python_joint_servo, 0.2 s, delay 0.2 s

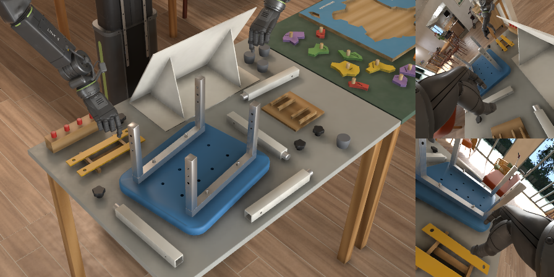R joints 59 81 -126 111 -29 -28 122, 315 -370 134, -2 8 -100, 100 2 -2, 36, tips 13 6 105, 13 73 105, 6 37 62, -8 34 56, -18 32 50. L joints 86 48 -123 111 92 -22 -28, 412 108 246, 1 0 -100, -16 99 -1, 23, tips 13 -15 105, 13 -64 105, 5 -36 62, -8 -34 55, -18 -33 50. Torso joints 875. Base. Camera 1412 -1036 1203, -55 52 -66, 68 73 1
right.servo_j([1.031, 1.417, -2.200, 1.936, -0.512, -0.484, 2.137])
right.gripper.move(0.036)
right.move_thumb(0.013, 0.006, 0.105)
right.move_index(0.013, 0.073, 0.105)
right.move_middle(0.006, 0.037, 0.062)
right.move_ring(-0.008, 0.034, 0.056)
right.move_little(-0.018, 0.032, 0.050)
left.servo_j([1.504, 0.844, -2.145, 1.940, 1.601, -0.392, -0.485])
left.gripper.move(0.023)
left.move_thumb(0.013, -0.015, 0.105)
left.move_index(0.013, -0.064, 0.105)
left.move_middle(0.005, -0.036, 0.062)
left.move_ring(-0.008, -0.034, 0.055)
left.move_little(-0.018, -0.033, 0.050)
torso.move(0.875)
base.move(0.000, 0.000, 0.000)

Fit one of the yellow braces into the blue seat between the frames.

right.servo_j([0.781, 1.197, -2.140, 1.741, -0.644, -0.683, 2.319])
right.gripper.move(0.037)
right.move_little(-0.018, 0.032, 0.049)
left.servo_j([1.461, 0.975, -2.099, 1.909, 1.793, -0.455, -0.788])
left.move_thumb(0.013, -0.015, 0.104)
left.move_index(0.012, -0.064, 0.105)
left.move_middle(0.005, -0.037, 0.061)
left.move_little(-0.018, -0.033, 0.049)
